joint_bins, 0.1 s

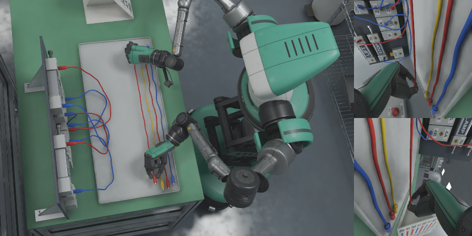R joints 135 49 -128 129 38 -99 52, 520 -289 46, 13 -84 -53, 99 13 4, 0, tips 15 36 125, 16 58 126, 6 44 66, -10 42 58, -22 41 53. L joints 136 33 -127 124 49 -101 61, 521 223 42, 14 84 -53, -99 14 -4, 1, tips 15 -36 124, 16 -59 125, 7 -45 65, -10 -43 58, -21 -41 53. Torso joints 158. Base. Camera 720 570 1592, -19 -33 -93, -97 20 13

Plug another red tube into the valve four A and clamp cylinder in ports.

128 128 128 128 128 128 128 0 128 128 128 128 128 128 128 128 128 128 128 128 128 128 128 127 126 125 128 128 129 132 0 128 128 128 128 128 128 128 128 128 128 128 128 128 128 128 128 128 128 128
